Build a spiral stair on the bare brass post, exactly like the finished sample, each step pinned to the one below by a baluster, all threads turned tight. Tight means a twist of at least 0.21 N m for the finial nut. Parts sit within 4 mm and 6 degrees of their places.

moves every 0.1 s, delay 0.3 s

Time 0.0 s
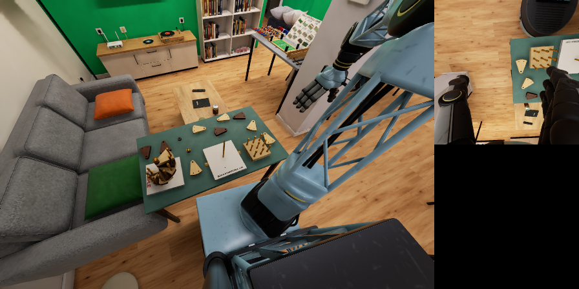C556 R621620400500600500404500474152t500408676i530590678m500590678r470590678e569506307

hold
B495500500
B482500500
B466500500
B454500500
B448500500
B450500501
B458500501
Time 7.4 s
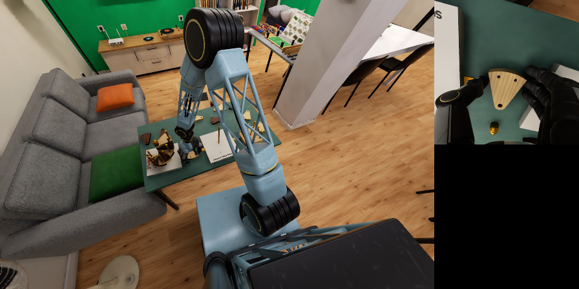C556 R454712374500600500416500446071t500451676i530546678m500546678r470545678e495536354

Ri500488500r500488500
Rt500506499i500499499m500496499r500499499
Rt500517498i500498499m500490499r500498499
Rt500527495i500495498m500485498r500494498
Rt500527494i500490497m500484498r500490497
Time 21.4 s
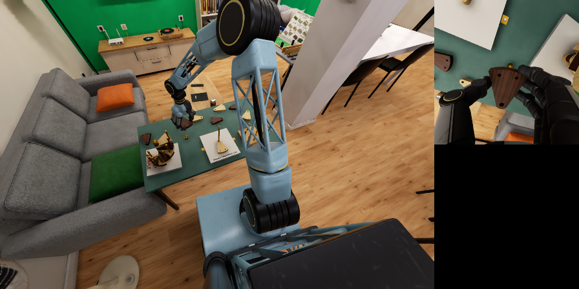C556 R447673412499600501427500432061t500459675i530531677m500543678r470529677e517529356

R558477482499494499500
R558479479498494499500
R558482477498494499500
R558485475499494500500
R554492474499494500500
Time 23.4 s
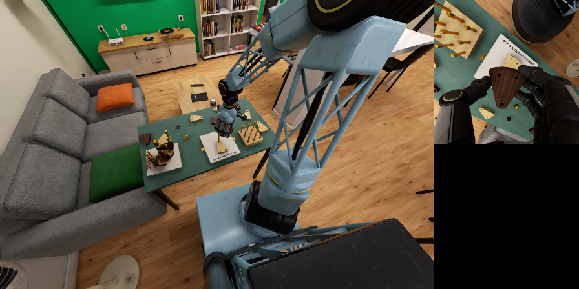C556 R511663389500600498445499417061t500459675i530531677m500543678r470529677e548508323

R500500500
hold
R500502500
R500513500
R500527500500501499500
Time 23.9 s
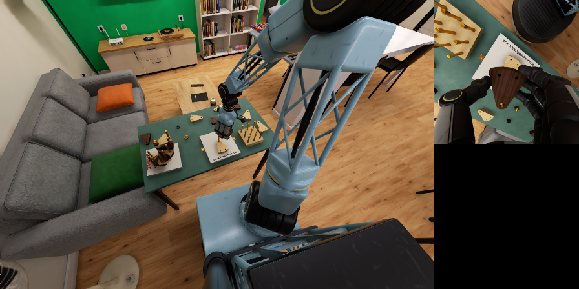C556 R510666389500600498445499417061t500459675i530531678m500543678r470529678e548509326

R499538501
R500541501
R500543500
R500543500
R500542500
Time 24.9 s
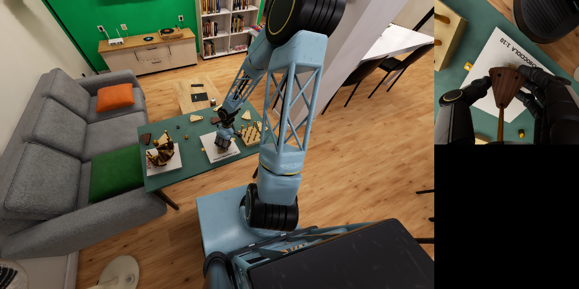C556 R510700389500600498444499417061t500459675i530531678m500543678r470529678e542525353

hold
Rt500519496i500494499m500482497r500491498
Rt500507499i500498500m500494499r500497499
Rt500499500i500501500m500501500r500501500
hold
Rt500499500i500501500
Ri500501500m500499500r500501500
R500499500t500498500i500502500m500501500r500502500
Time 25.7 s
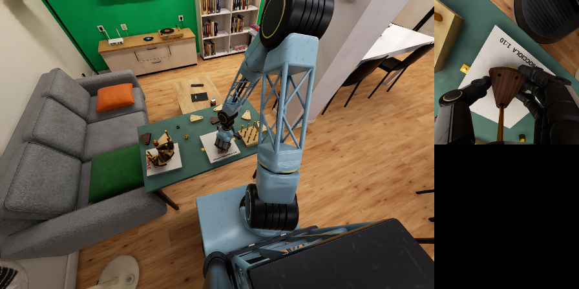C556 R510703389500600498444499417065t500457676i530532678m500545678r470531678e540527357

R500492500i500502500
R500485500i500502500m500501500
R500482500
R500484500t500501500i500502500m500499500r500501500
R500490500499500500500i500505500r500505500
Rt500502500i500506500m500498500r500507500
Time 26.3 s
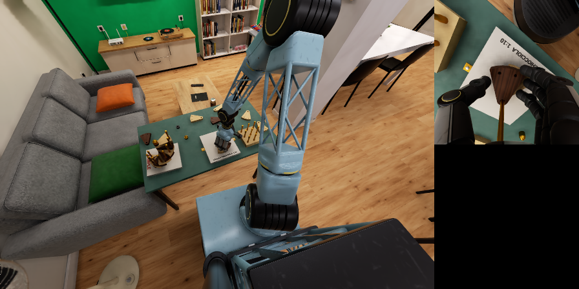C556 R510699389501600499444499417068t500455676i530535678m500546678r470533678e541525354

Rm500497500
Rm500496500r500504500
R501498501t500498500i500503500m500499500r500505500
R508490505500502500500t500495500i500506500m500504500r500507500
R518481511500504500500t500493500i500508500m500506500r500508500
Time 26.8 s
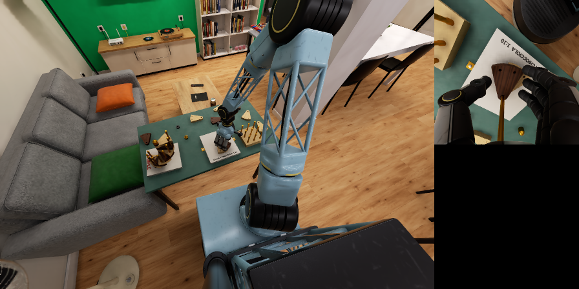C556 R510696389501600498444499417065t500456676i530540678m500544678r470539678e543523351

R533475519500507500500i500506500e522489482
R545474527500509500500
R551476531501510500500
R553479532501511500500
R554482533500511500500
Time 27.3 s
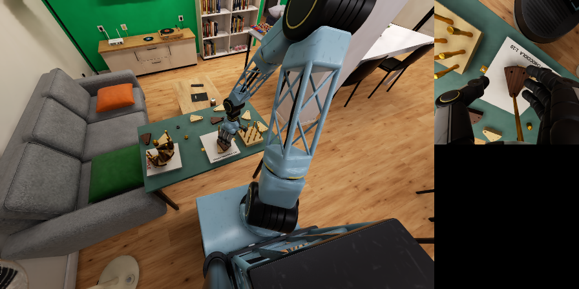C556 R520687395501600498438499421074t500451676i530548678m500548678r470548678e549520346

R555484534500511500500
R556489534500512500500
R556492533501512499500
R556498533501512499500
R556504533501511499500
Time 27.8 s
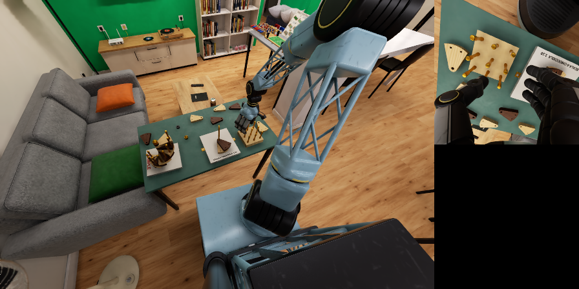C556 R547677412500600499424499435076t500450676i530548678m500548678r470548678e564519341

R553515532501511499500
R548526529501510499500
R536540522501508499500
R524548515501505499500
R511545507
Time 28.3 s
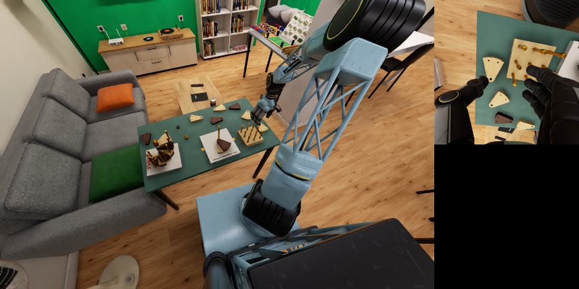C556 R575680430500600499412499452076t500450676i530548678m500548678r470548678e576527347

R503534502
R498519499501500500500
R498507500
hold
hold
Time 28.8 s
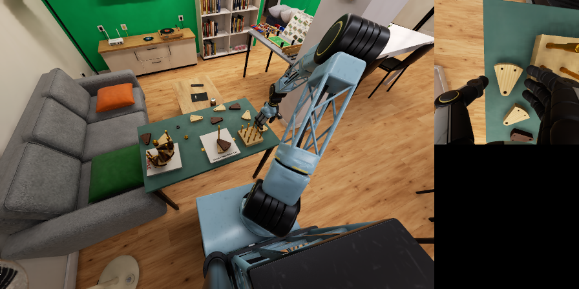C556 R585700435500600499409500458076t500450676i530548678m500548678r470548678e584542360

hold
hold
R500486500t500497500i500504500m500503500r500503500
R499473501t500493500i500507500m500507500r500507500
R499464505500499500500t500490500i500510500m500510500r500510500
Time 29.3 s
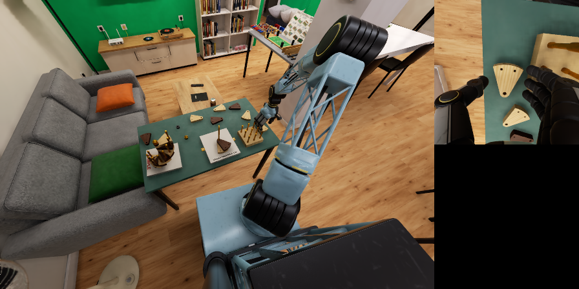C556 R584701435500600500409500458076t500450676i530548678m500548678r470548678e584543361

R498467511500498500500t500489500i500511500m500511500r500511500
R497479523500496500500
R495494530500495500500
R495516532499495500500t500497500
R496534527500496500500
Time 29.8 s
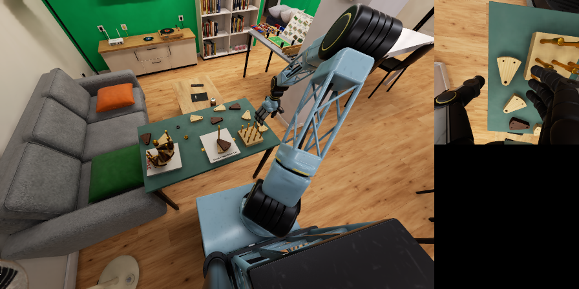C556 R584687438500600500410500456096t500440676i530559678m500559678r470559678e582537356

R497546517500497500500
R499547508
R499536502501499499500
R500523500
R500513499
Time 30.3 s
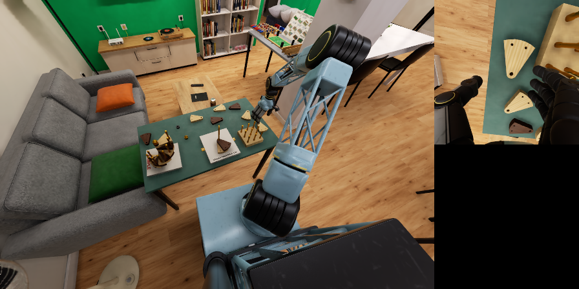C556 R582700451500600499414499449102t500437676i530561678m500561678r470561678e583550367

R501511499
R502507500
R504502500
R507499500
R510500500
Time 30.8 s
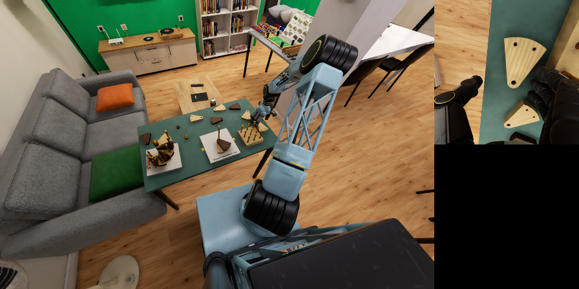C556 R582711451501600499414500449102t500436676i530561678m500561678r470561678e584557372

R511500501
R511498501
R506491501
R501486500
R499489500
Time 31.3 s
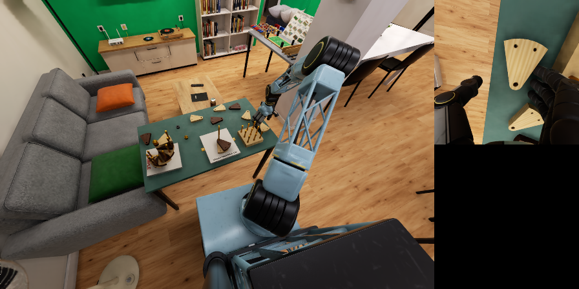C556 R586711452500600500414500449102t500436676i530562678m500561678r470561678e586558372

R500496499
hold
hold
R501494488t500503500i500498500m500499500r500498500
R503489476t500506500i500495500m500496500r500495500
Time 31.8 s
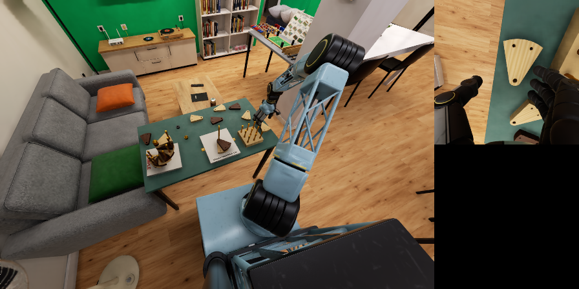C556 R587707452501600500414500449102t500436676i530562678m500561678r470561678e586556370

R504490466
R504497465i500495500m500496500r500495500
R503509475499500501500i500495500m500496500r500495500
R502516487i500495500m500495500
R500520496t500502500
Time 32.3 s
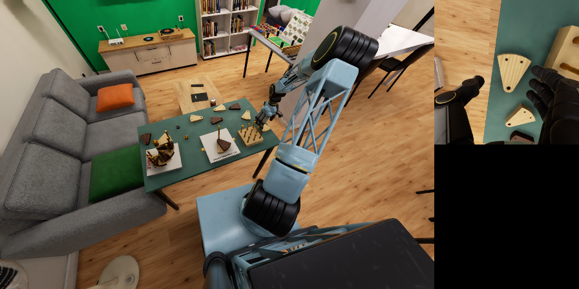C556 R588704442501600500414501449094t500441676i530558678m500558678r470557678e587550365

R499517499t500503500m500497500
R500510500t500501500m500499500r500498500
Rt500508500i500495500m500495500r500495500
R500500500t500501500i500499500m500500499r500499500
Rt500501500m500499500r500501500
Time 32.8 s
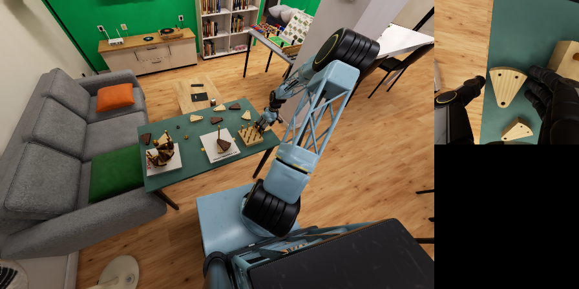C556 R589711436500600499414499449087t500443676i530553678m500553678r470553678e589551365

Rt500501500i500498500m500499500r500498500
Rt500505500i500495500m500495500r500494500
Rt500509500i500491500m500491500r500491500
Rt500511500i500489500m500489500r500489500
R500500500t500512500i500488500m500488500r500488500
Rt500512500i500488500m500488500r500488500
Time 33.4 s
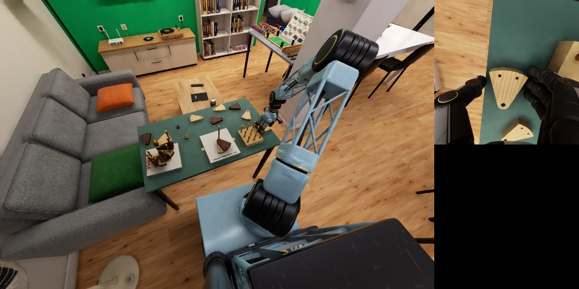C556 R589712436500600499414500449081t500447676i530549678m500551678r470549678e589552366

Rt500499500i500488500m500501500r500488500
Ri500488500r500488500
Rt500506499i500499499m500497499r500499500
Rt500518497i500500499m500489499r500498499
Rt500529493i500498498m500484497r500495497
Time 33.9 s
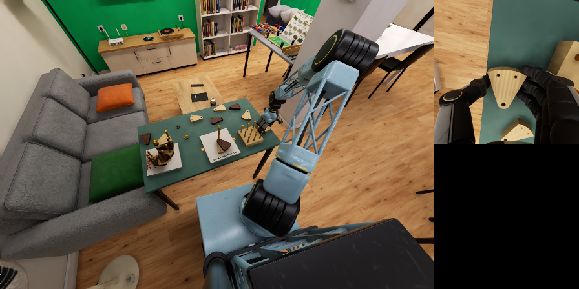C556 R589712436500600499414500449063t500456676i530536678m500542679r470533678e589552366

Rt500529492i500492498m500482497r500491497
Rt500527492i500489497m500479496r500488496
Rt500526493m500477496
Ri500490498
Ri500491498r500488497
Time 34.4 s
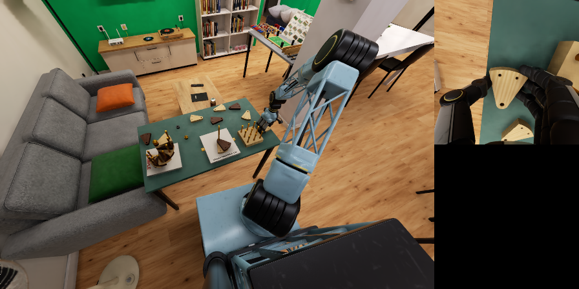C556 R589712436500600499414499449062t500460675i530533677m500544678r470531678e589552366

hold
R500498500
R500489500
R499476500
R497460498500499500500
R492450495500497500500
R483446491500494500500
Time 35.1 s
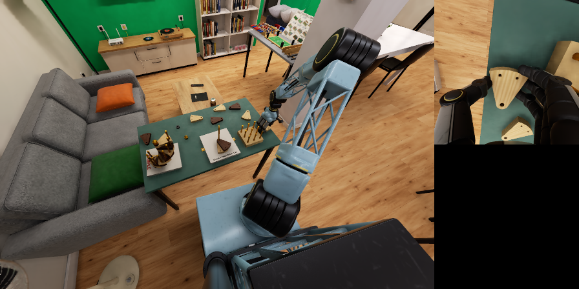C556 R589709436500600499414500449061t500460675i530531677m500544678r470530677e589551365

R474447487500491500500
R465453481499488500500
R459459478499486501500
R454465476499484501500
R451470475499484501500
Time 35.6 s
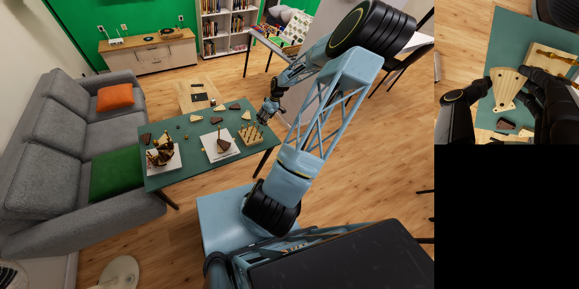C556 R581684432500600500420501440061t500460675i530531677m500544678r470530677e584535352

R449474473499483500500
R447478472499482500500
R447481472499482501500
R447483472499482501500
R446486472499482501500
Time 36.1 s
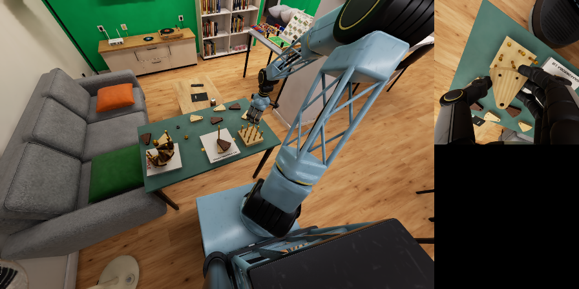C556 R557667419501600500440501420061t500460675i530531677m500544678r470530677e573520337

R445488471498481501500
R446491472498481501500
R449493473499482501500
R459497478499486501500
R471500485499490501500
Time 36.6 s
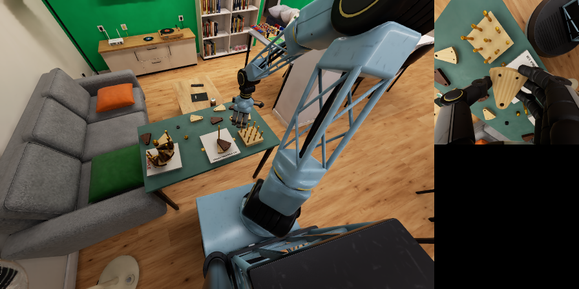C556 R529660403501600499470499405061t500460675i530531677m500544678r470530677e562512327

R485501493
hold
R499500500500500500500
hold
hold
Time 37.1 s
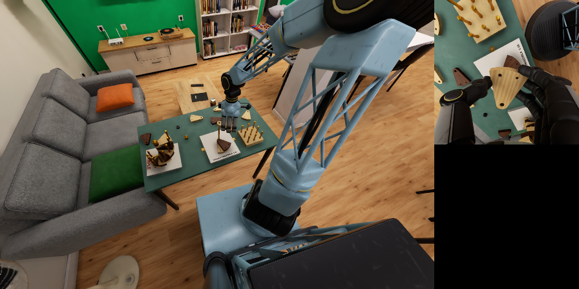C556 R514659395501600498488498401061t500460675i530531677m500544678r470530677e556509325

R500504500500500501500
R500508500
R501512500
R500512500
R500513500
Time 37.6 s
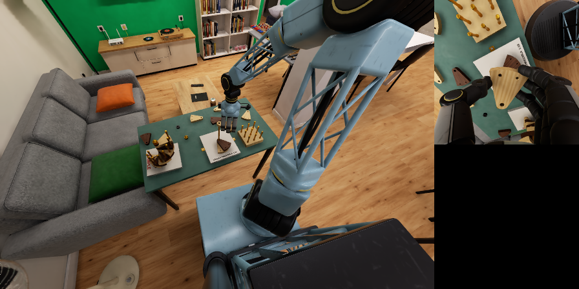C556 R514660395500600498488498401061t500460675i530531677m500544678r470530677e556510326

R500512500
R500507500
hold
hold
R500512500
